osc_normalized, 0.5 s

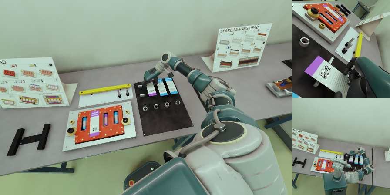R 543 -314 924, 0 2 -100, 29 96 2, 26, tips 17 19 106, 17 76 108, 6 44 67, -10 41 59, -22 41 54. Base. Head -30 56. Camera 116 -41 1540, 48 -27 -83, -50 -87 0

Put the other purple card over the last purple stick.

[-0.140, 0.647, 0.133, -0.002, -0.026, 0.000, 0.76, 0.000, 0.000, 0.000, 0.000, 0.000, 0.000, 0.000, 0.000, 0.000, 0.000, 0.000, 0.000, 0.000, 0.000, 0.000, 0.000, 0.000, 0.000, 0.000, 0.000]
